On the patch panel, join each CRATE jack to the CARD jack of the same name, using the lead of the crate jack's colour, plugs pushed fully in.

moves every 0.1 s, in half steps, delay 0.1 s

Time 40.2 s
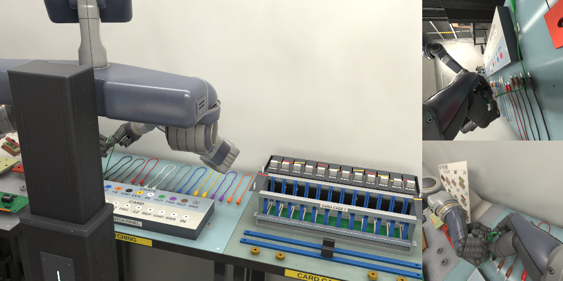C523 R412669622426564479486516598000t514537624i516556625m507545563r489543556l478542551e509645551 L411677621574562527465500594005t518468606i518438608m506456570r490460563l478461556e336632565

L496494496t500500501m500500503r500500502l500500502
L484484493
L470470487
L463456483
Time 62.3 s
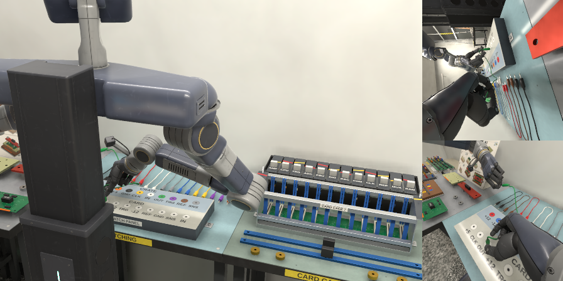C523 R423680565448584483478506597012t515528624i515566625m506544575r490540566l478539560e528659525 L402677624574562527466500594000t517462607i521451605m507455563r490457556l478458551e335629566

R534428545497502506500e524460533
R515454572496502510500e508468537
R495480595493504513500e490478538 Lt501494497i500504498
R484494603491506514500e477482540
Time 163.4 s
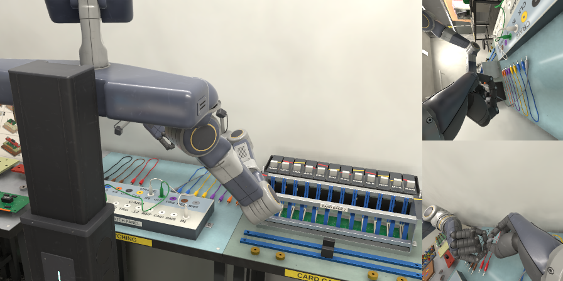C523 R477661617404529506506501600000t513535624i516557626m506544566r490541558l478541553e535661511 L472665618574562527465500594000t518462607i525450608m507454563r490457556l478458551e364631588

Rt502503499m500500502r500500501
Rt502501499i500498499m500500502r500500502l501499502
Rt502497500i499504500m500501504l501498503
Rt502494500i499508500m500499506r500499506l501498504
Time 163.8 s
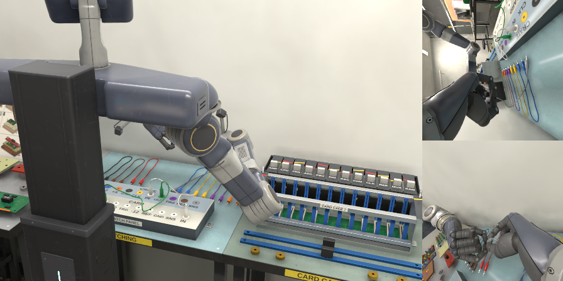C523 R477661617404529506506501600001t513534624i516557625m506544567r490541559l478540554e535660511 L472665618574562527465500594000t518462607i525450608m507454563r490457556l478458551e364631588

Rt501493501i499508500m500500505
Ri499506500m500500504
Rt500498500m499500504r500500502l500500502
Ri500501500r500500502
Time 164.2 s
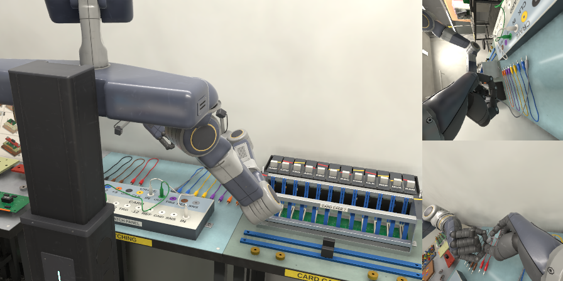C523 R477661617404529506506501600011t515529624i515564625m507544572r490540564l479538557e535661511 L472665618574562527465500594000t518462607i525450608m507454563r490457556l478458551e364631588

Rm499499503
Rm500499502l500501501
hold
Rm500499500
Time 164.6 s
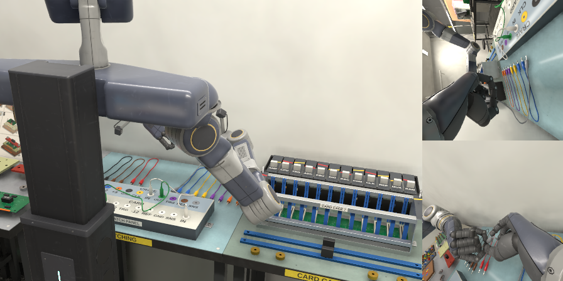C523 R477661617404529506506501600012t515528624i515566626m506544576r490540566l479539559e535661511 L472665618574562527465500594000t518462607i525450608m507454563r490457556l478458551e364631588

hold
hold
Rm500500499
hold
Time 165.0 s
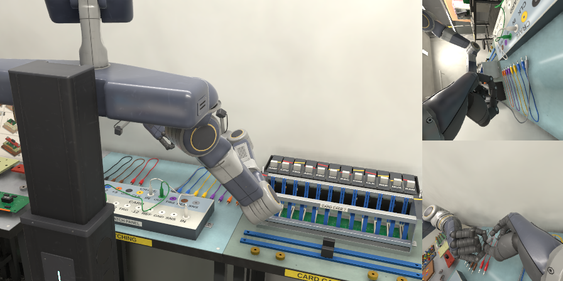C523 R477661617404529506506501600012t515528624i515566626m506543576r490540566l479539560e535661511 L472665618574562527465500594000t518462607i525450608m507454563r490457556l478458551e364631588

Rt500502500i500497500
Rt500504500i500495500m500500499
Rt500504500i500495500
Rt500504500i500494500
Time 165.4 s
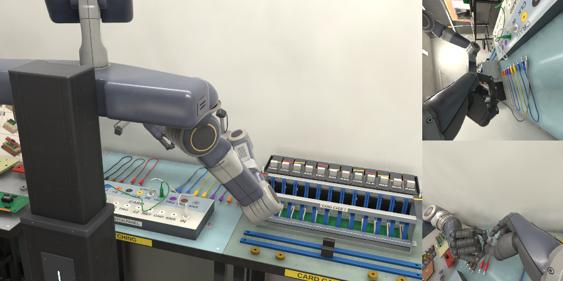C523 R477661617404529506506501600008t515530624i516563626m506543575r490540566l479539560e535661511 L472665618574562527465500594000t518462607i525450608m507454563r490457556l478458551e364631588

Rt500504500
hold
Rt500501500i501497499
Rt501509497i502488496m500500498r500500498l500500499
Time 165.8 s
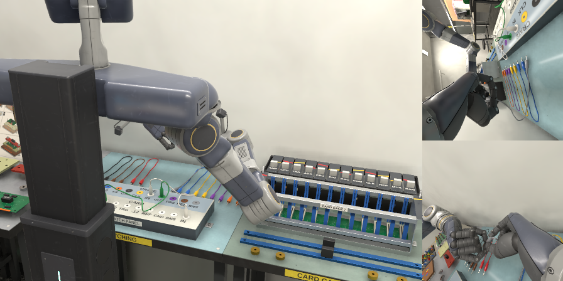C523 R477661617404529506506501600002t515534624i516559626m506543574r490540566l479539560e535661511 L472665618574562527465500594000t518462607i525450608m507454563r490457556l478458551e364631588

Rt502518494i504479492m500500497r500500497l500500497
Rt502523491i504476489m500500497l501500497
Rm500500497r500500497
Rt502519493i501480491m500500497r500500497l501501498
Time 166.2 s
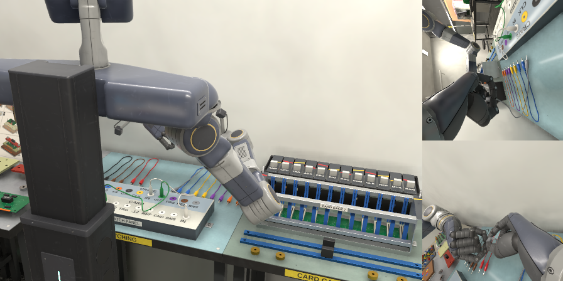C523 R477661617404529506506501600000t515536624i519556625m506543572r490540563l479539557e535661511 L472665618574562527465500594000t518462607i525450608m507454563r490457556l478458551e364631588

Rt502517494i501482492m500500497l500500498
Rt502515495i502484494m500500497r500500497l500500498
R500500497t502513496i503486495m500500497r500500497l500500498
Rt502511497i502488496m500500497l500501498
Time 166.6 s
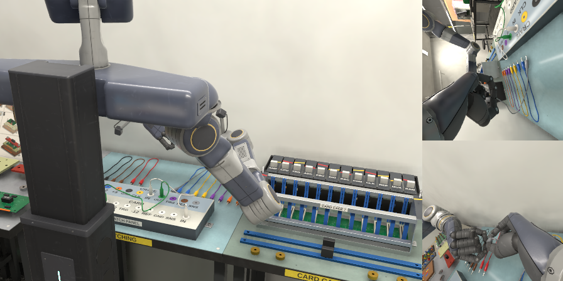C523 R477661617404529506506501600000t514535624i516556625m506543568r491540560l479540555e535661511 L472665618574562527465500594000t518462607i525450608m507454563r490457556l478458551e364631588

Rt501508498i501490497m500500497r500501497l500501498
Rt501506499i500492498m500500497l500501498
Rt501505498i501494498m500501498r499501499l500501499
Rt501505499m500501501r499501501l500500501
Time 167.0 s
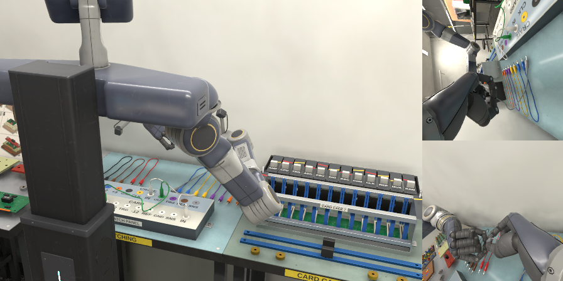C523 R477661617404529506506501600001t515534625i516556626m506544564r491541557l479541552e534661511 L472665618574562527465500594000t518462607i525450608m507454563r490457556l478458551e364631588

Ri501495499m500500503r499501502l500499502
Rt500504499i500495499m500499504r500500503l501499503
Rm500499504r500500503l501499503
Rt501511497i501488496
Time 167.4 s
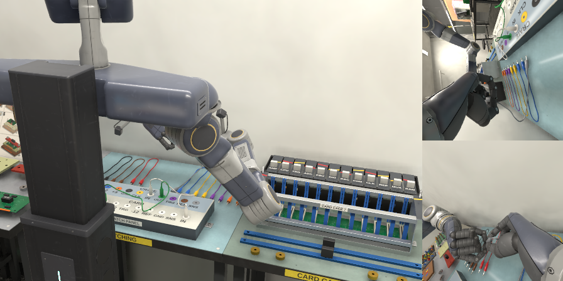C523 R477661617404529506506501600001t515534625i516557626m506544567r490541560l479540554e534661511 L472665618574562527465500594000t518462607i525450608m507454563r490457556l478458551e364631588

Rt502519493i503479491m500501500l501500500
Rt503527489i505473487m500501498r500501498l500501498
Ri502473486m500500497
Ri496477488m500500497r500501497l500500498
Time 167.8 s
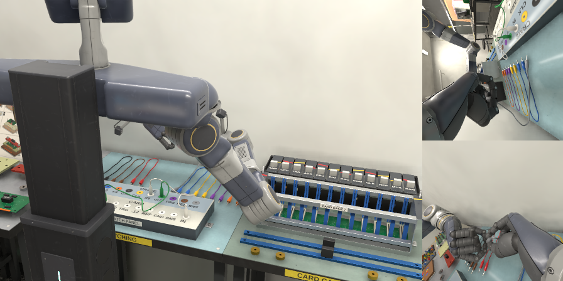C523 R477661617404529506506501600000t510538623i523553626m506544568r490542560l479540554e534661511 L472665618574562527465500594000t518462607i525450608m507454563r490457556l478458551e364631588

Rm500500497r500501497l500501498
Ri502475488m500500497
hold
hold
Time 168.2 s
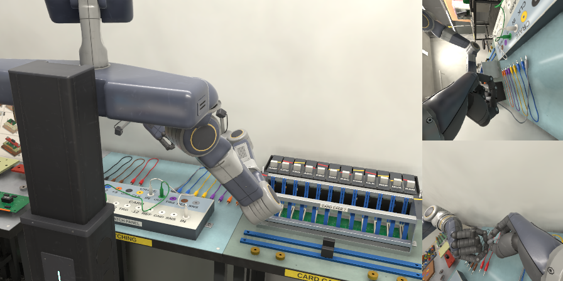C523 R477661617404529506506501600000t506537623i518553625m506544564r490543557l478542552e534661511 L472665618574562527465500594000t518462607i525450608m507454563r490457556l478458551e364631588

Rt511525490i503475487m500501499r500500499l500500499
hold
hold
hold
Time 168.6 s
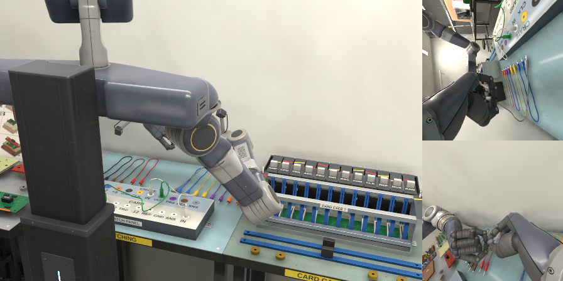C523 R477661617404529506506501600000t506537623i518553625m506545563r490543556l478542551e534661511 L472665618574562527465500594000t518462607i525450608m507454563r490457556l478458551e364631588

hold
hold
hold
hold
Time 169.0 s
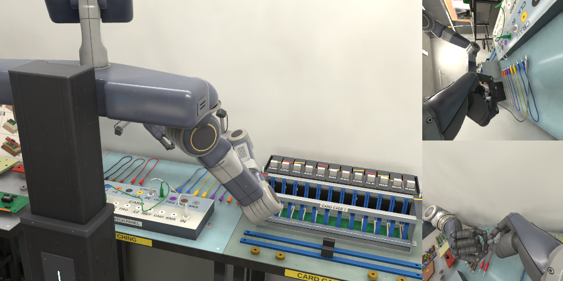C523 R477661617404529506506501600000t506537623i518552625m506545563r490543556l478542551e534661511 L472665618574562527465500594000t518462607i525450608m507454563r490457556l478458551e364631588

Rt511521493i502480491m500500501r500500501l500500501
Rt510507498i500495497m500499505r500499502l501499504
Rt509494501i497509500m500500508r500499505l501498507
Rt509491501i497513500m500501507r500498508l500498504
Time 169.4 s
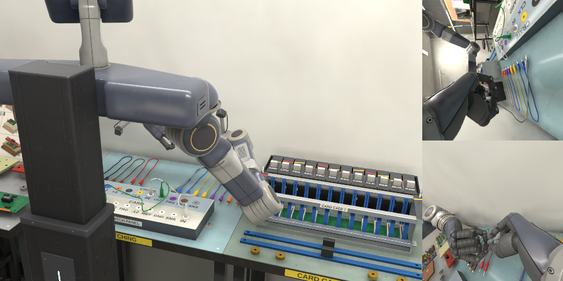C523 R477661617404529506506501600000t508536623i518554626m506544566r490542558l478541553e534661511 L472665618574562527465500594000t518462607i525450608m507454563r490457556l478458551e364631588

Rt507491501i497512499m500501504
Ri498510499m500500503r500499505l500500502
Rt500498500i499503500m500499503
Ri500499501m500499503
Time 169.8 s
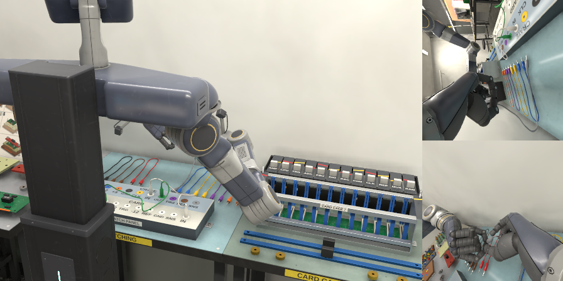C523 R477661617404529506506501600014t516527624i515568625m506545572r490540565l478539557e534661511 L472665618574562527465500594000t518462607i525450608m507454563r490457556l478458551e364631588

Rm500499504l501500501
Rm500499504
hold
hold
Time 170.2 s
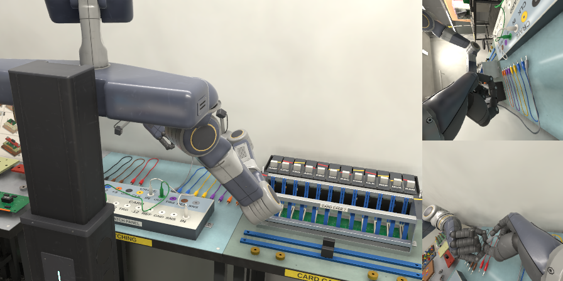C523 R477661617404529506506501600012t515527624i515566626m506543576r490540566l479540559e534661511 L472665618574562527465500594000t518462607i525450608m507454563r490457556l478458551e364631588

hold
hold
hold
Rm499500500
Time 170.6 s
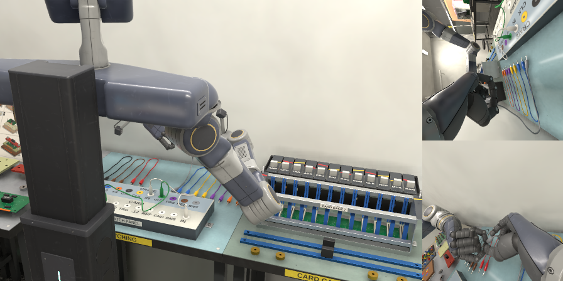C523 R477661617404529506506501600012t515527624i515566626m506543576r490540566l479540559e534661511 L472665618574562527465500594000t518462607i525450608m507454563r490457556l478458551e364631588

hold
Rm500500499
Rm500500499
Rm500500499
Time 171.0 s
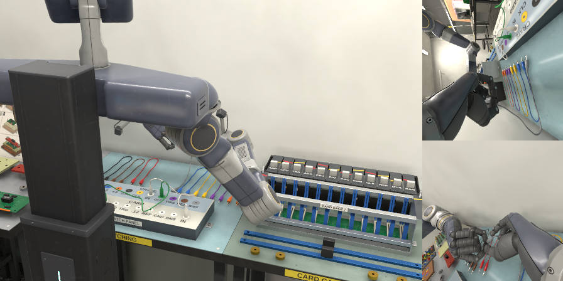C523 R477661617404529506506501600012t515527624i515566626m506543576r490540566l479540559e534661511 L472665618574562527465500594000t518462607i525450608m507454563r490457556l478458551e364631588

R499502499m500500499
hold
Rm500500499
R500500497
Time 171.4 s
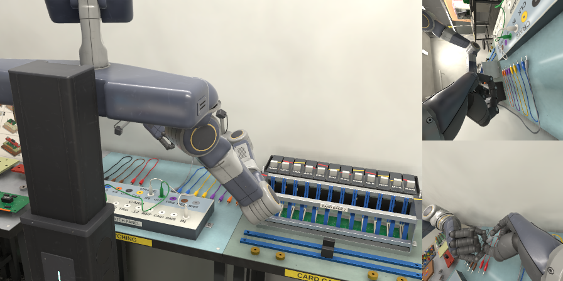C523 R477661617404529506506501600012t515527624i515566626m506543574r490540566l479540559e534661511 L472665618574562527465500594000t518462607i525450608m507454563r490457556l478458551e364631588

hold
hold
Rm500501500
hold
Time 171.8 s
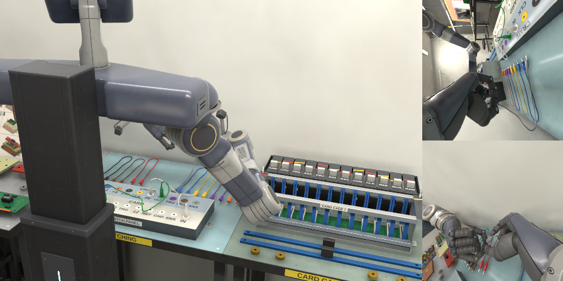C523 R477662617404529506506501600012t515527624i515565626m506543574r490540566l479540559e534661511 L472665618574562527465500594000t518462607i525450608m507454563r490457556l478458551e364631588

hold
hold
hold
hold
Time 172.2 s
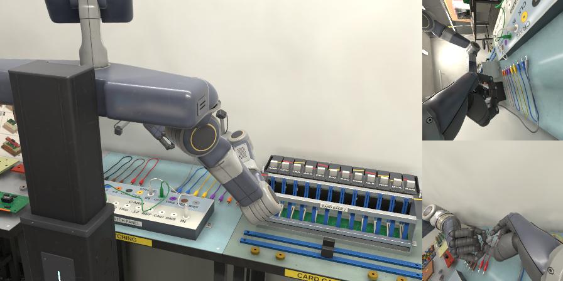C523 R477662617404529506506501600013t515527624i515566626m506544574r490540566l479540559e534661511 L472665618574562527465500594000t518462607i525450608m507454563r490457556l478458551e364631588

hold
Rm500499501
hold
hold
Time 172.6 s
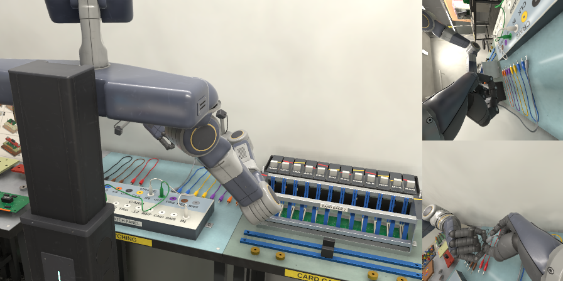C523 R477662617404529506506501600012t515527624i515566626m506544574r490540566l479540559e534661511 L472665618574562527465500594000t518462607i525450608m507454563r490457556l478458551e364631588

hold
Rt500504500i501494500
hold
Rt500504500i501493499
Rt500504500
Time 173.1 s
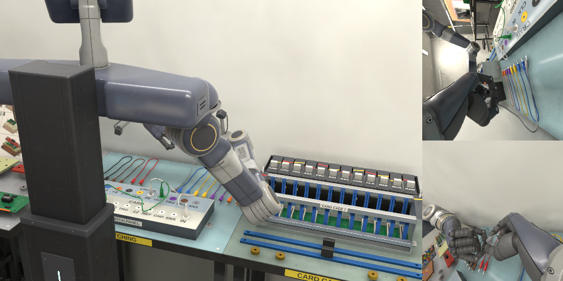C523 R477662617404529506506501600008t515530624i516562626m506543575r490540566l479540559e534661511 L472665618574562527465500594000t518462607i525450608m507454563r490457556l478458551e364631588

Ri500499499
Rt499504500
Rt500501500i500498500
Rt500507498i501491498m500500498r500500498l500500499
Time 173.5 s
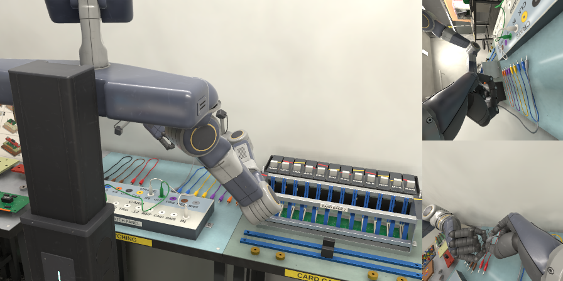C523 R477662617404529506506501600003t515534624i516560625m506543575r490540566l479540559e534661511 L472665618574562527465500594000t518462607i525450608m507454563r490457556l478458551e364631588

Rt502516494i503482493m500500497r500500497l500500497
Rt503524490i505474489m500500497
Rm500500497r500500497
Rt502518493i504481492m500500497r500500497l501501498
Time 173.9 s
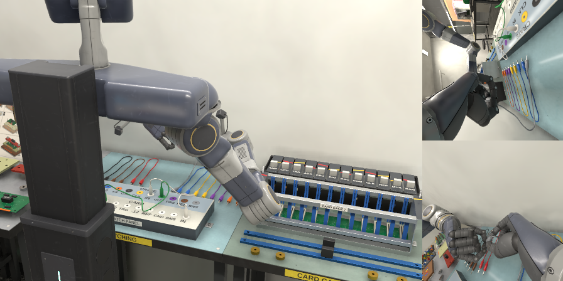C523 R477662617404529506506501600000t515537623i516557625m506543572r490540564l479540557e534661511 L472665618574562527465500594000t518462607i525450608m507454563r490457556l478458551e364631588

Rt501510497i502488496m500500497l501501498
Rt501508498i501490497m500500497r500500497l501501498
Rt501498501i496501501m500500497r500500497l500500498
Rt502494502i498506502m500500499r500500499l500499500
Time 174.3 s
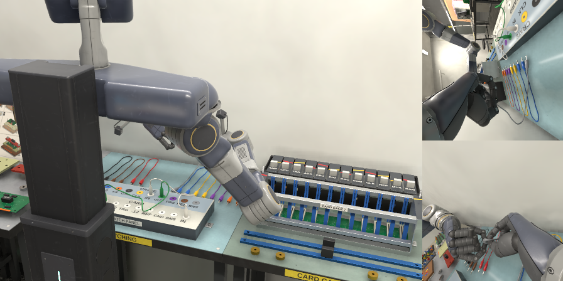C523 R477662617404529506506501600000t513542622i519551623m506543568r490540561l479541554e534661511 L472665618574562527465500594000t518462607i525450607m507454563r490457556l478458551e364631588

Rt502495502i498506502m500500504r500500505l500499505
hold
Rl500499504
Rt502498501i500501500m500500502r500500502l500500502
